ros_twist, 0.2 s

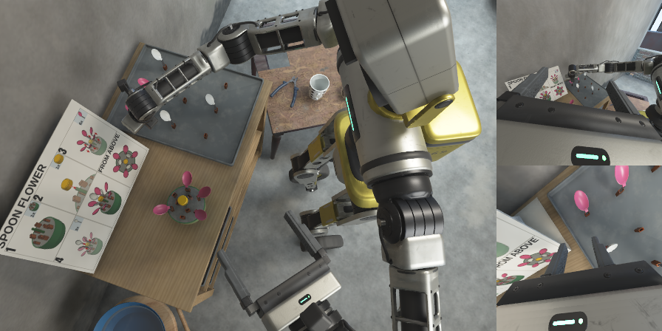R 619 -202 129, 25 -26 -93, -72 -70 0, 46. L 332 233 578, 43 -89 -16, -90 -40 -19, 110. Base. Camera 356 283 1113, -4 -29 -96, -99 12 0

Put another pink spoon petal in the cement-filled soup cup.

right_twist: {linear: {x: 0.116, y: -0.191, z: -0.045}, angular: {x: -0.19, y: -0.23, z: 0.93}}
right_gripper: {position: 0.046}
left_twist: {linear: {x: 0.000, y: 0.000, z: 0.000}, angular: {x: 0.00, y: 0.00, z: 0.00}}
left_gripper: {position: 0.110}
cmd_vel: {linear: {x: 0.000, y: 0.000}, angular: {z: 0.00}}
